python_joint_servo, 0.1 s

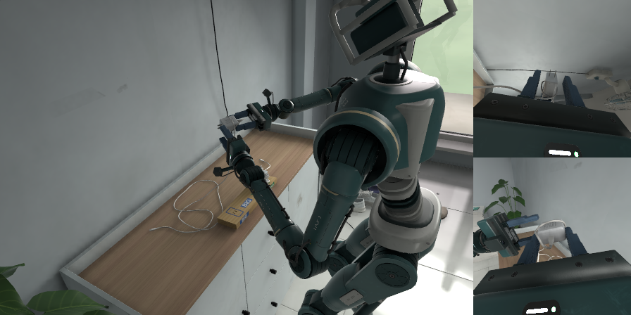R joints 61 48 -76 109 118 1 114, 526 -23 308, 53 85 -1, 81 -50 29, 50. L joints 9 14 -26 112 10 -5 -81, 529 53 295, 81 -49 31, -26 17 95, 44. Torso joints 402. Base. Camera -104 895 809, 49 -71 -50, -84 -53 -8
right.servo_j([1.058, 0.840, -1.318, 1.910, 2.063, 0.022, 1.990])
right.gripper.move(0.050)
left.servo_j([0.155, 0.252, -0.450, 1.956, 0.174, -0.082, -1.415])
left.gripper.move(0.044)
torso.move(0.402)
base.move(0.000, 0.000, 0.000)

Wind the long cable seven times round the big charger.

right.servo_j([1.056, 0.840, -1.316, 1.911, 2.063, 0.022, 1.990])
right.gripper.move(0.040)
left.servo_j([0.218, 0.217, -0.463, 1.904, 0.168, -0.100, -1.413])
left.gripper.move(0.028)
